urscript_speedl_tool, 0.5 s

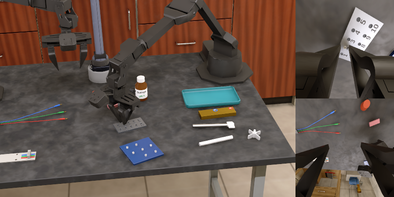R -269 697 1398, -3 100 -1, 98 3 21, 66. L -108 871 1342, 0 100 0, 68 0 -73, 17. Camera 1690, -1 51 86, 100 3 0

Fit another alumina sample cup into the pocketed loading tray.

speedl(in_tool([0.000, 0.000, 0.000, 0.00, 0.00, 0.00]), a=5) # right
rq_move(0) # right
speedl(in_tool([-0.016, 0.059, -0.046, -0.01, -0.12, -0.10]), a=5) # left
rq_move(190) # left
